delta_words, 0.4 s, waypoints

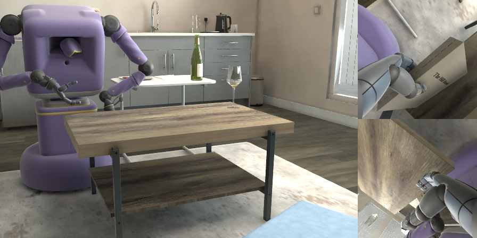R -521 279 1867, 97 -8 22, 9 100 -4, 83, tips 17 -11 104, 26 92 107, 7 92 107. L -339 511 2065, 48 52 -71, 8 -83 -55, 22, tips 17 -21 106, 26 -58 107, 7 -58 107. Camera 874, 0 22 98, 100 0 0

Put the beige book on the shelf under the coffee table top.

R right 0t500500500i500500500m500500500 L right 6 down 75 near 45 tipnear 9 cw 3 tipleft 3 close 15t501482494i500513495m500507497
